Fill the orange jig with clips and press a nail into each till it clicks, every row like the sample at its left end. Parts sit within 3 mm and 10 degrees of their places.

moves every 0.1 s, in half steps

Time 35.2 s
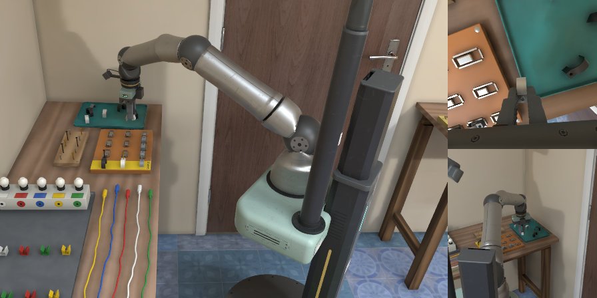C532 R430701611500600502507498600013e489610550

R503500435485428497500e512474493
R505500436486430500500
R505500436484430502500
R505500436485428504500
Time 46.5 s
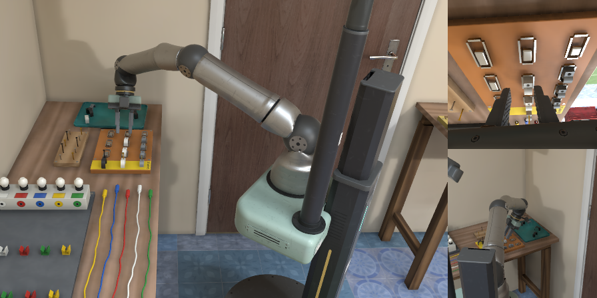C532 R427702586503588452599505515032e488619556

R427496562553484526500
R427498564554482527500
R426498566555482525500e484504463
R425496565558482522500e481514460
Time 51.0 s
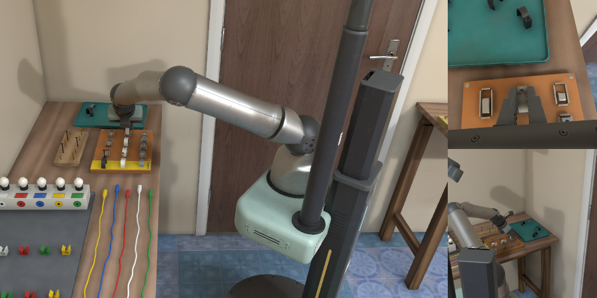C532 R429704598494583556599500511013e482615502

R499514504
R501516503
R500516500
hold
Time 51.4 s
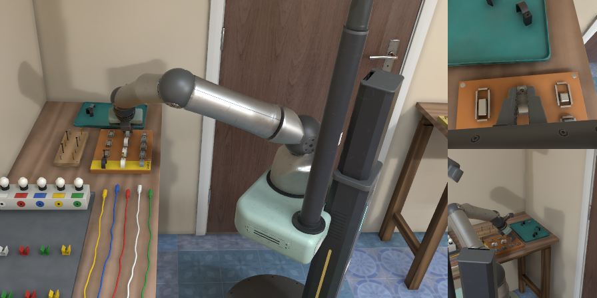C532 R429707599494583556599500511013e482617503

hold
R500502500500500500510
hold
hold
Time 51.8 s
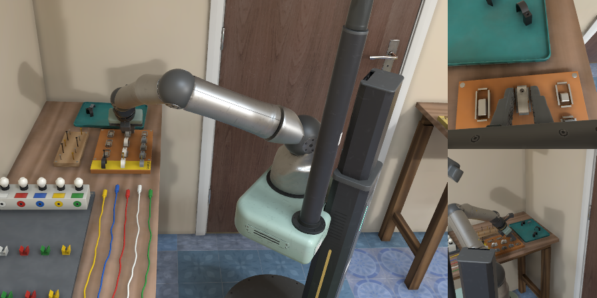C532 R429708599494582556599500511023e481617502

R501496503498500499504
R500476507496500499500
R500460517492496497500
R500470546480486491500
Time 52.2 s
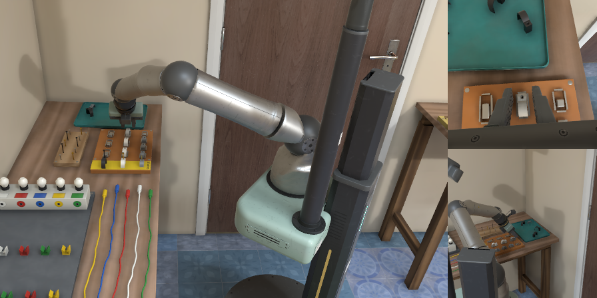C532 R429702601494585552599499514027e483613506

R499488577464478485500
R499494594458474484500
R500494592457472485500e514524664
R499496587459472489500
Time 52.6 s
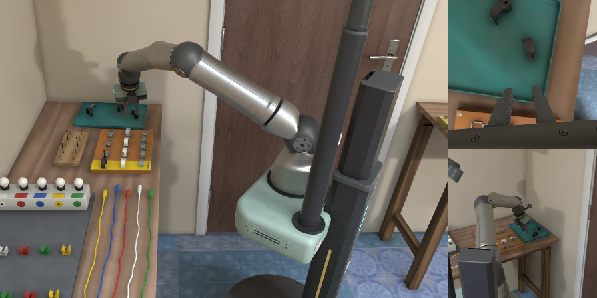C532 R429701621498597522594494534027e485612539

R499500579461474493500
R502508564469480496500
R502520547478486497500
R499520526487490498500
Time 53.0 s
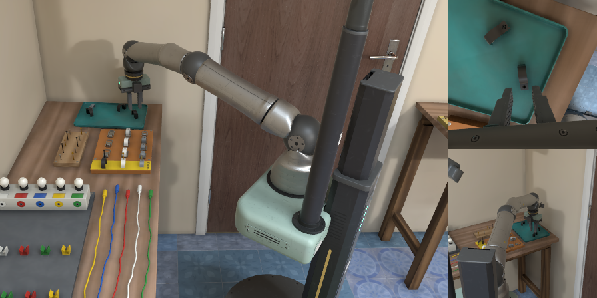C532 R429703634500600501588499547027e490628566

hold
hold
hold
R500504500
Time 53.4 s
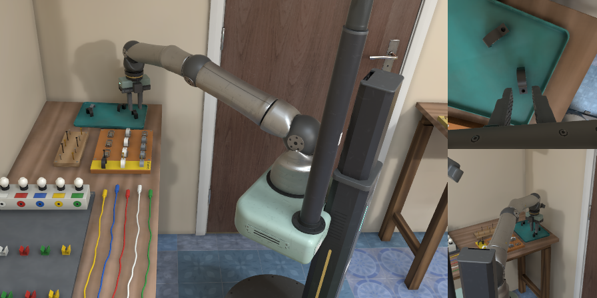C532 R429704634500600500588500548027e491632569

R500516500500496500500
R500530500500492500500
R502536501500494500500
R500530500500496500500
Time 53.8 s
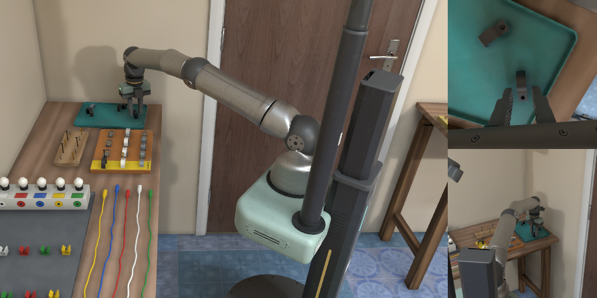C532 R429710634500600500585500552027e491634570

R499518502
hold
hold
R499500497499500502480
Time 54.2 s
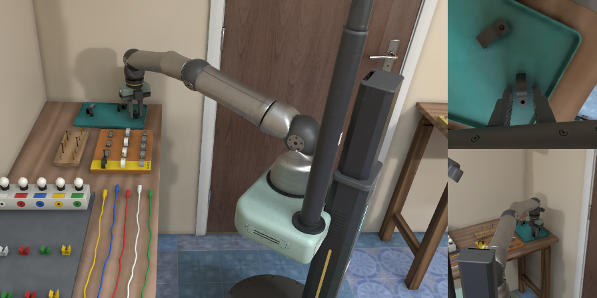C532 R429711635500600500585500553027e491636570

hold
R500500500
hold
hold
hold
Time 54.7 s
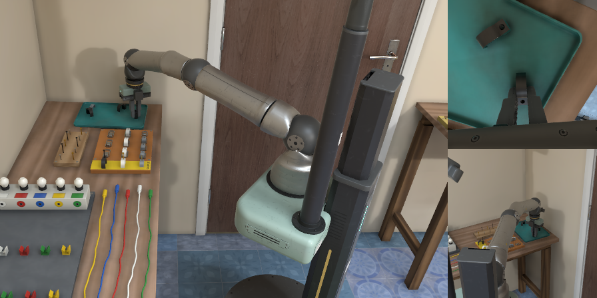C532 R429711634499600500585501553013e491635570

R499472494500496500500
R498448489501488498500
R494448467501464498500
R491468446500438500500
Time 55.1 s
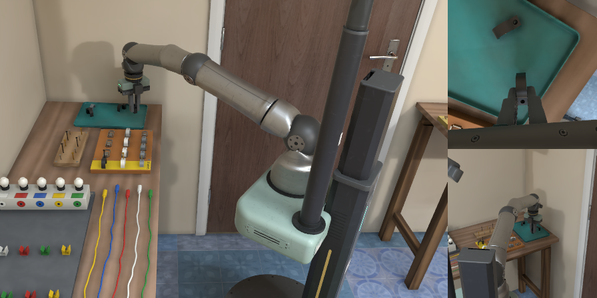C532 R428703631500600500577500564013e490628567

R489482434500428500500
R490494433500428500500
R489498434500426500500e494460455
R489496434500426500500
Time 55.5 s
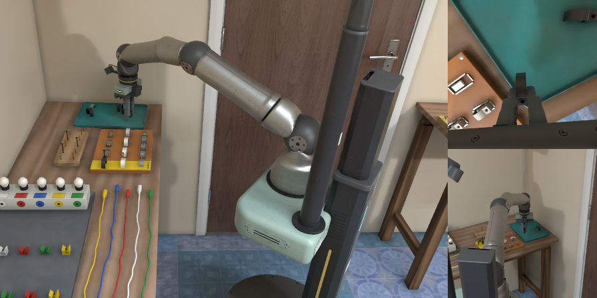C532 R426701616499600500531500595013e489616556

R489498434501426498500
R490500436501426498500
R489498434500426500500
R489498434500428500500
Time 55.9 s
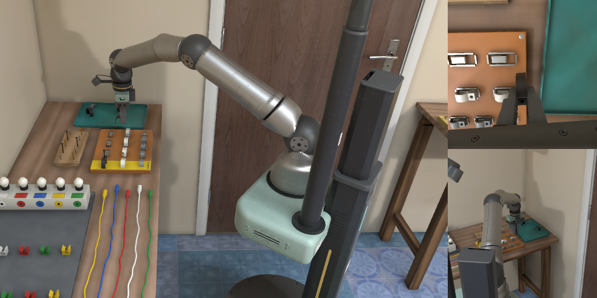C532 R424701602500600500475500597013e490609549

R489498434500428500500
R489498434498426499500
R489498434498426499500
R489498434500428500500
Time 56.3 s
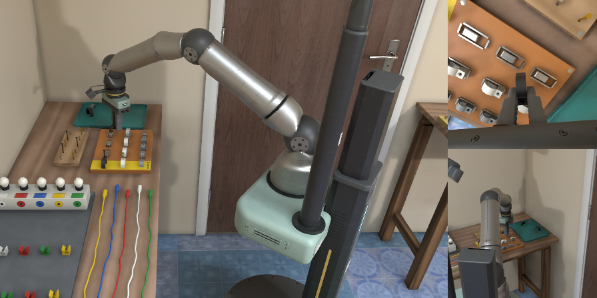C532 R421700587500600500427500568013e491603545

R489498434500428500500e504482473
R489500434500426500500
R489502434500426500500
R491506438500432500500
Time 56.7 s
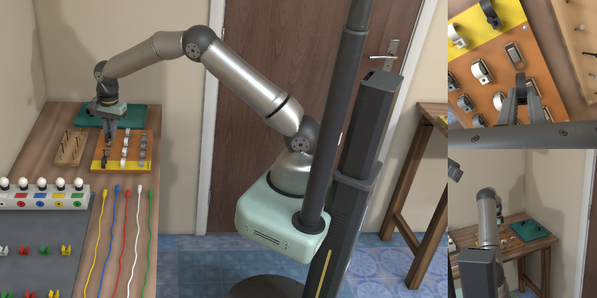C532 R419700572500600500402500518013e492600540

R492522451500448500500
R494532469500466500500
R497524486500482500500
hold
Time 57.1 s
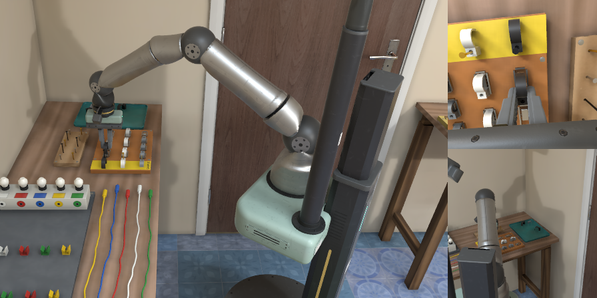C532 R417705565500600500401500489013e491601539

hold
hold
R500506500
R502514501
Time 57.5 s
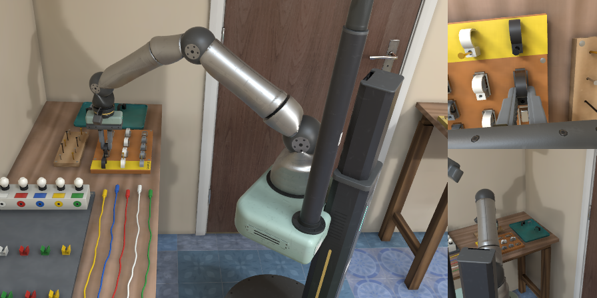C532 R417706565500600500401500489013e491601539

R501516503497500501500
R499514502
hold
R500504500
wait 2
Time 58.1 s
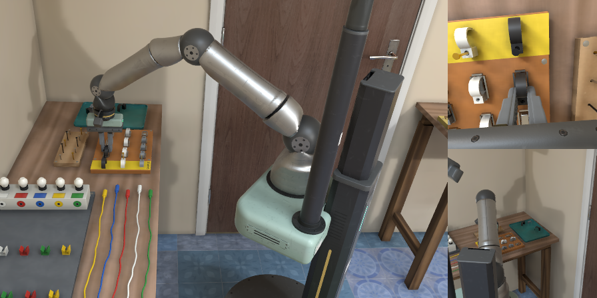C532 R417708565500600499401500489013e490602540

R500502500500500500510
R501500503
hold
R500494500
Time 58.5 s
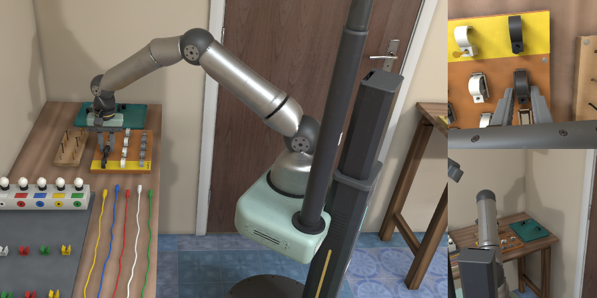C532 R418708565500600499401500489023e491602541

R497474501
R494456508503498502504
R483460539510490507500
R470478566515482510500
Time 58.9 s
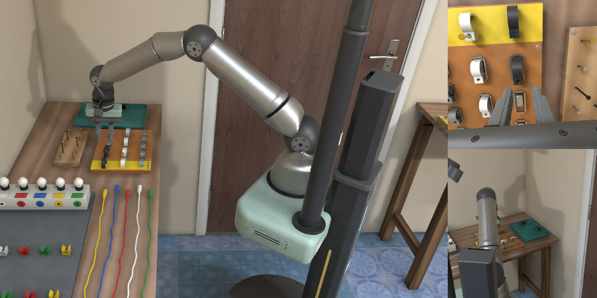C532 R415701571496600504401497484027e492600541

R462492581517480514500
R461496582520480516500
R462498585522478515500
R459498586523478513500e488528518
